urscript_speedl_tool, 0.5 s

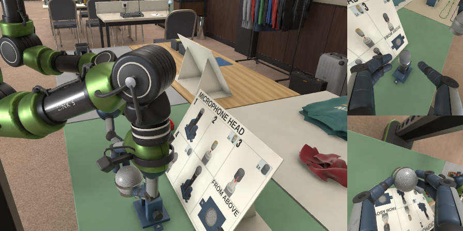R -81 363 432, -36 84 40, -55 -54 64, 43, tips 0 -32 144, 12 29 146, -12 29 146. L -88 402 626, 61 63 -48, -62 0 -79, 54, tips 0 36 145, 12 -35 147, -12 -35 147. Base. Camera 632, 0 46 89, 100 -1 0

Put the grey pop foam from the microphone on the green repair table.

speedl(in_tool([-0.001, 0.000, 0.000, 0.00, 0.00, 0.00]), a=5) # right
rq_move(197) # right
set_thumb([0.000, 0.000, 0.000]) # right
set_index([0.000, 0.000, 0.000]) # right
set_middle([0.000, 0.000, 0.000]) # right
speedl(in_tool([0.001, -0.001, 0.065, 0.00, 0.00, 0.00]), a=5) # left
rq_move(164) # left
set_thumb([0.000, -0.005, 0.000]) # left
set_index([0.000, 0.006, 0.000]) # left
set_middle([0.000, 0.006, 0.000]) # left
set_base([0.000, 0.000, 0.000])
